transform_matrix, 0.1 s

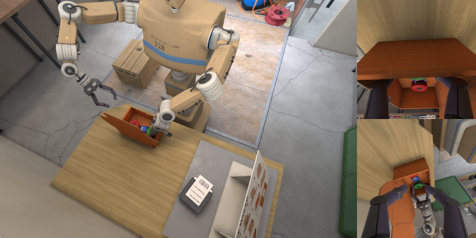R 475 -173 1035, -2 57 -82, -95 24 20, 37, tips 0 -27 146, 0 27 146. L 485 67 898, 1 -41 -91, 100 3 0, 54, tips 0 38 146, 0 -33 147. Base. Camera 741 411 1833, -37 -23 -90, -46 89 -4
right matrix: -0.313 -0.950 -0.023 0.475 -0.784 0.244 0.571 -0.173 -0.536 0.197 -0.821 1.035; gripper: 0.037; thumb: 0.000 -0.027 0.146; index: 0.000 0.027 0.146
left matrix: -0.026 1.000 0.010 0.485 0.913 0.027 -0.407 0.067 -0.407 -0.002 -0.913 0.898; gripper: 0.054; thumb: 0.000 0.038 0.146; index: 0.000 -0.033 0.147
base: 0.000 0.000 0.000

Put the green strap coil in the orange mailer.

right matrix: -0.313 -0.950 -0.023 0.475 -0.784 0.244 0.571 -0.173 -0.537 0.197 -0.821 1.035
left matrix: -0.029 0.999 0.014 0.485 0.913 0.032 -0.407 0.068 -0.407 0.001 -0.913 0.885; gripper: 0.039; thumb: 0.000 0.026 0.144; index: 0.000 -0.015 0.143
base: 0.000 0.000 -0.001
